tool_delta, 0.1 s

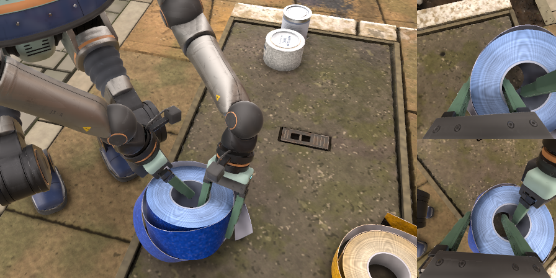R -58 678 488, 39 90 17, 52 -7 -85, 70. L 15 710 402, -22 88 -42, -91 -3 42, 54. Camera 794, 0 75 66, 100 0 0

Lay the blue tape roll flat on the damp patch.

R505502473499500500499 L501500496498500499460
